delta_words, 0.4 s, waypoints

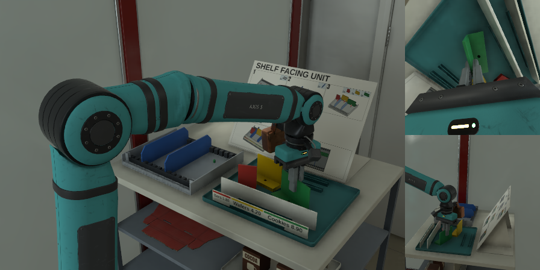R 228 601 974, 0 100 0, -89 0 -46, 4. Camera 658, -1 42 91, 100 2 0

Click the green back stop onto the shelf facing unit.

R left 6 up 57 away 6 cw 5 close 4
